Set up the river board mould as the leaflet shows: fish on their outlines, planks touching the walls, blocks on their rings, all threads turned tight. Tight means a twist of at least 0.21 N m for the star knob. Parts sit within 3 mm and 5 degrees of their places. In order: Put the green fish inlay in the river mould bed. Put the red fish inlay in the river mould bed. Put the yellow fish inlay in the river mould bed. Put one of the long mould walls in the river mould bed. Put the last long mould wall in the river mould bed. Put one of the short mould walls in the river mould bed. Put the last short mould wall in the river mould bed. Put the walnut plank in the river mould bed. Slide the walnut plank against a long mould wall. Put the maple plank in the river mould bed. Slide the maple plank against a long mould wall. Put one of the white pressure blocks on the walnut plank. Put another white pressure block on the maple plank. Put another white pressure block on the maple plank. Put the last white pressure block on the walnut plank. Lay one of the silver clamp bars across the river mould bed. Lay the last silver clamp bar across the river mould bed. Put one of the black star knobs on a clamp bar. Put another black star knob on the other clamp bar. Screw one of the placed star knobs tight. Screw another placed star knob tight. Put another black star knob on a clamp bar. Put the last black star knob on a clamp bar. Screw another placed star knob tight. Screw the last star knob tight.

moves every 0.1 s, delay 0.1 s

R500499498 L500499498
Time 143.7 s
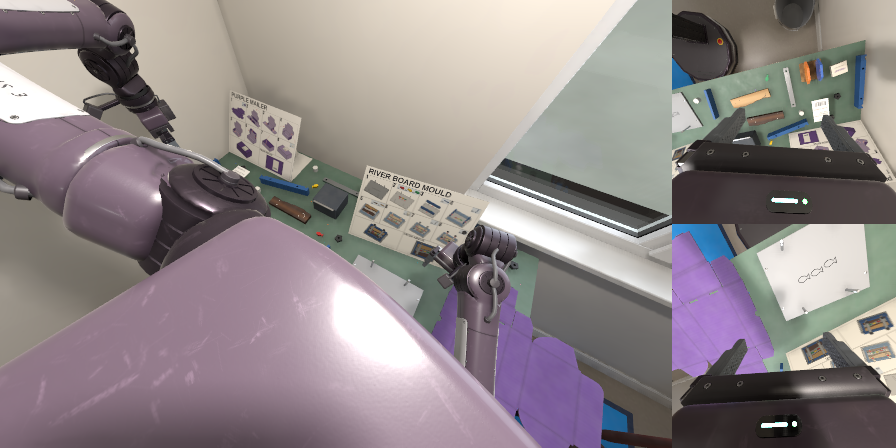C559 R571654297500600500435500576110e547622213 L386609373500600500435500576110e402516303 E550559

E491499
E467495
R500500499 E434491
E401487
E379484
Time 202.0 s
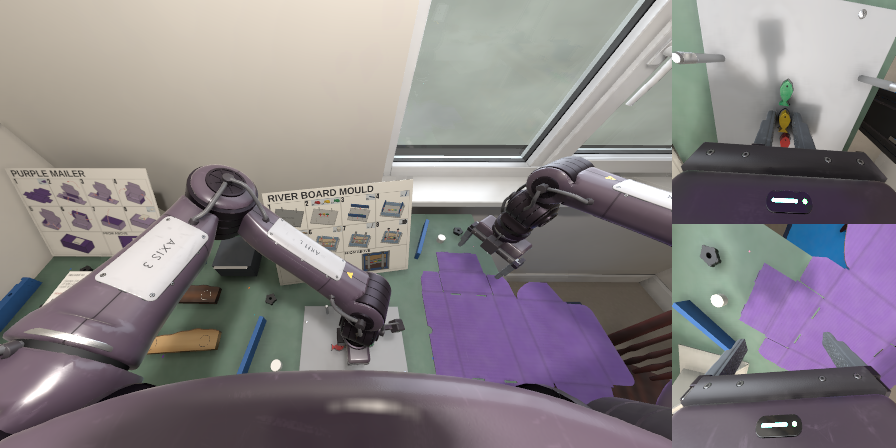C552 R598643328500600500554500416110e623549264 L508670278500600500505500400024e452564308 E500552

L498488499500500500509
L492476502
L484465505
L468461511500499500500
L453464516500498500500
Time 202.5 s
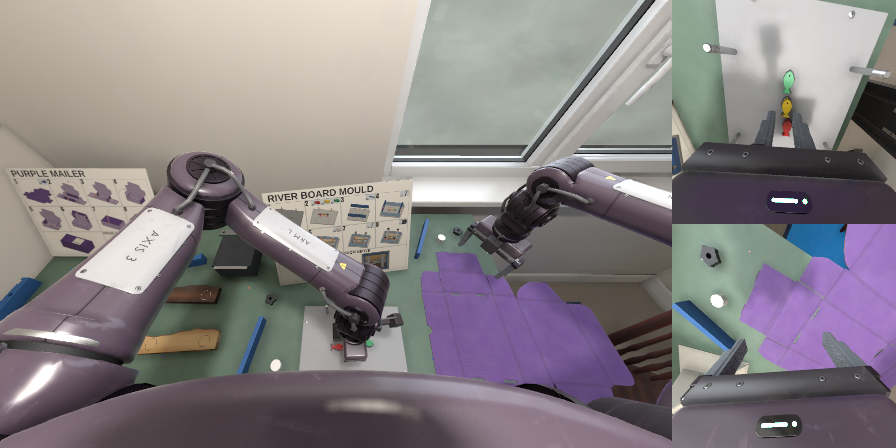C552 R598643328500600500554500416110e622549264 L503658280500600500505500400025e441554310 E500552

L444476520500498500500
L441489521500498500500
L439497521500498501500
L439499521500498501500
L440499521500498500500e439489466
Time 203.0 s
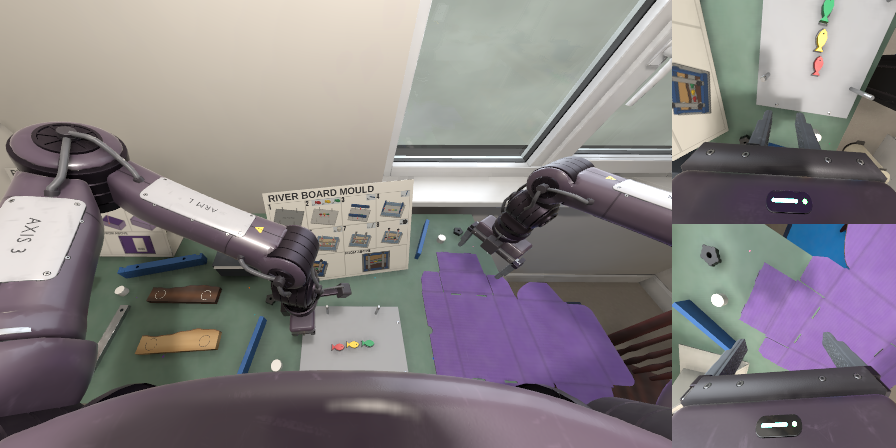C552 R598643328500600500554500416110e623549263 L473649291500600500509500400033e405545301 E500552

L440500521500498500500e444492461
L440500521500498500500e447504455
L439500521500498501500e455509454
L438500521500498501500e462511453
L440499522500498500500e471510457
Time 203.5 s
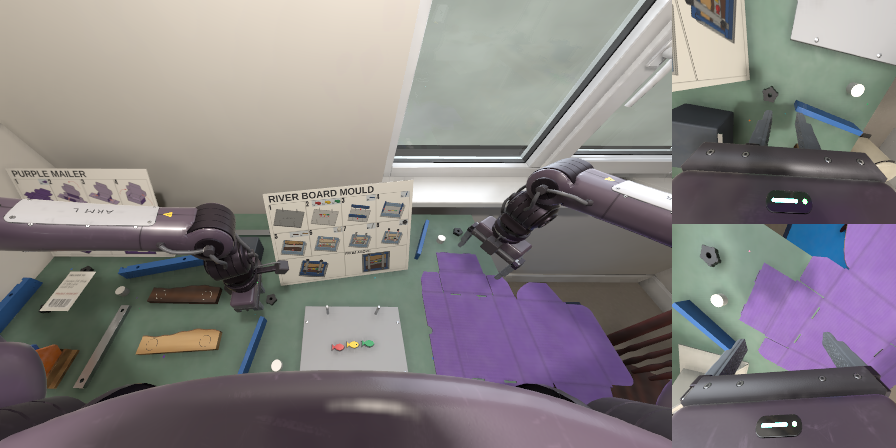C552 R598643328500600500554500416110e623549264 L440649303500600500512500401033e378546275 E500552

L440499521500498500500
L439500521500498501500
L440500521500498501500
L440499522501498501500
L441499522501498500500
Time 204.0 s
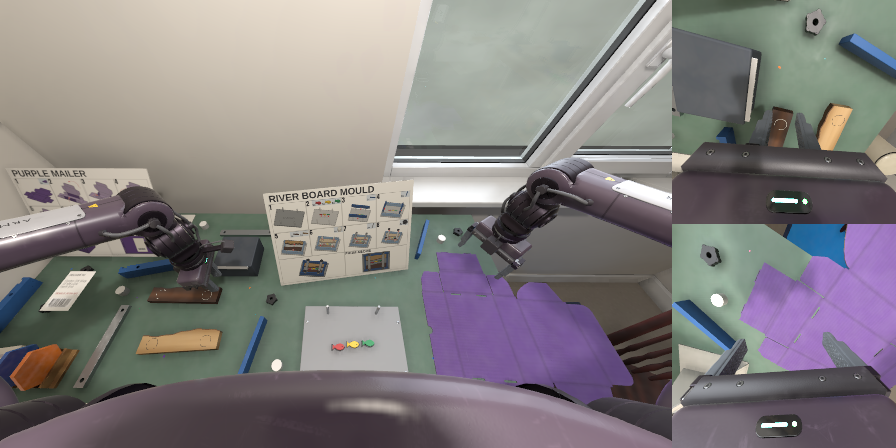C552 R598643329500600500554500416110e623549264 L407649316500600499516499401033e370549259 E500552

L441499522500498500500
L440499521500498501500
L441500521500498501500e505496513
L443503521500498500500e508496521
L447506520501498501500
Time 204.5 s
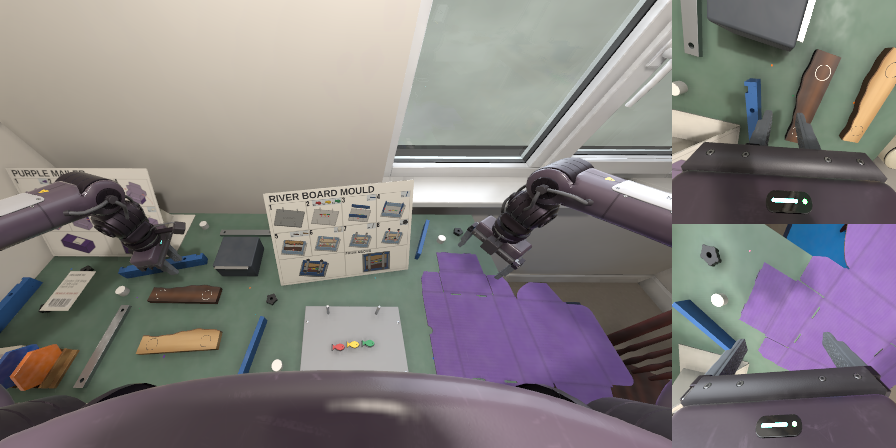C552 R598643329500600500554500416110e624549264 L374650328500600499520499402033e371548262 E500552

L456515515
L467520511
L481516507
L492509502500499500500
L498503500
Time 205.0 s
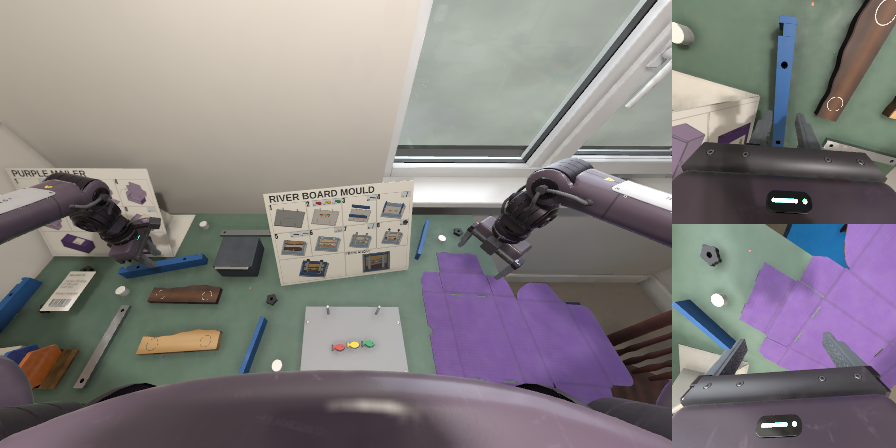C552 R598643328500600500554500416110e624549263 L356658334500600499522499402033e376552271 E500552

hold
L501499499
hold
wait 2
L501499498
L502499498
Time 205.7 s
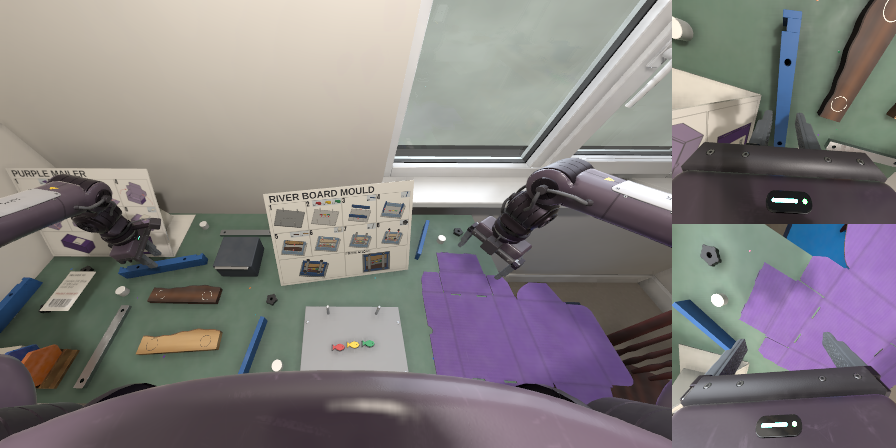C552 R598643328500600500554500416110e624549264 L355658334500600499522499403033e376553272 E500552

hold
hold
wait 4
L501505500501501500500
L501511502
L501515501
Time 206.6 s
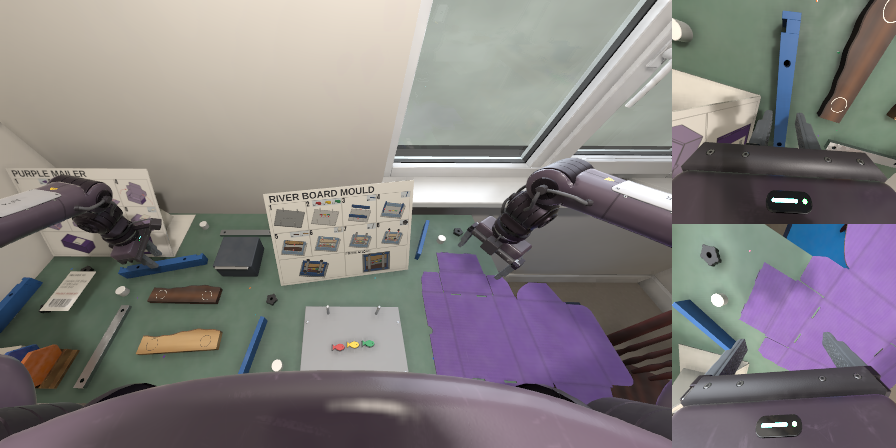C552 R598643328500600500554500416110e623549264 L356660335500600500522500402033e376554273 E500552

L501516500
L500515499
L501513499
L500509499
L501504499
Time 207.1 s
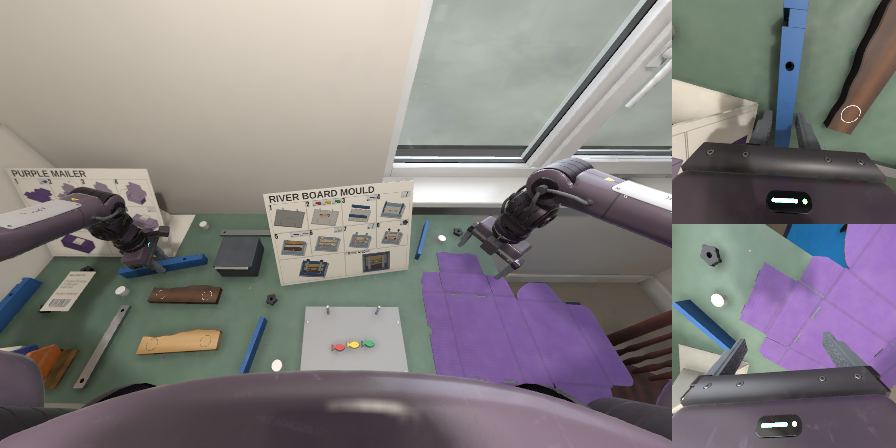C552 R598643328500600500554500416110e624549263 L356669335500600500522500402033e378558275 E500552

L501501499
hold
L500499499
L500499499500500500476
hold
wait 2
